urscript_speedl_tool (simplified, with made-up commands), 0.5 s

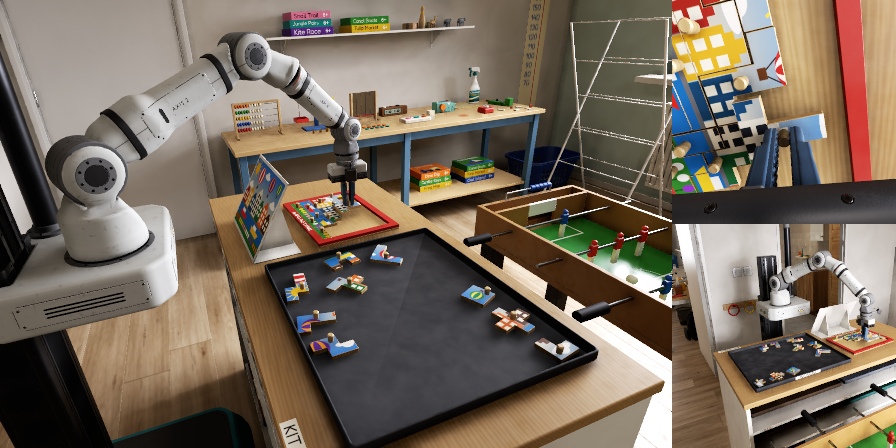R 14 486 1200, 0 100 0, 96 0 28, 10. Base. Camera 536, -2 42 91, 100 5 0

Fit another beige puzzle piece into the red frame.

speedl(in_tool([0.000, -0.001, 0.016, 0.00, 0.00, 0.00]), a=5)
rq_move(254)
set_base([0.000, 0.000, 0.000])
